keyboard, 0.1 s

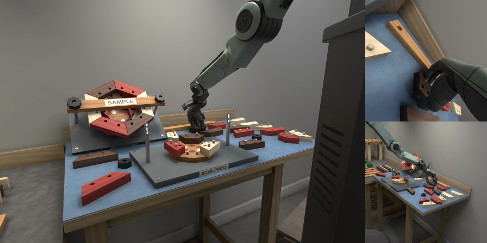R 86 258 1004, 34 93 15, -40 0 92, 54, tips 19 19 149, 30 93 150, 8 93 150, -13 48 79. Base. Camera 281, 0 22 98, 100 1 0

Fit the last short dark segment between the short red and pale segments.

> x1 thumb 0 2 0 index 0 -2 0 middle 0 -2 0
